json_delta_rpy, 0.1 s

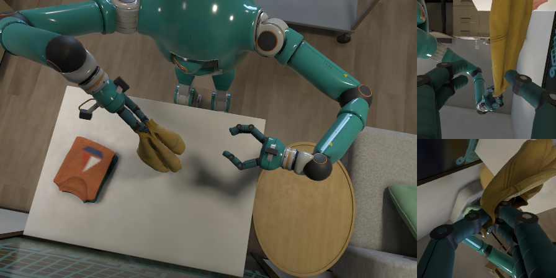R 465 -56 472, 36 59 -72, -59 -45 -67, 0, tips 0 -3 143, 12 5 148, -12 1 147. L 443 167 356, -16 -95 -26, 99 -16 -1, 49, tips 0 34 145, 12 -33 147, -12 -33 147. Base. Camera 615 136 1179, -20 -4 -98, -17 99 -1

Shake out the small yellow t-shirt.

{"right": {"position": {"x": 2.8, "y": -1.1, "z": 0.0}, "rotation": {"roll": -0.4, "pitch": -1.0, "yaw": -2.3}}, "left": {"position": {"x": 0.4, "y": 0.5, "z": 0.0}, "rotation": {"roll": 0.0, "pitch": 0.0, "yaw": 0.8}}}
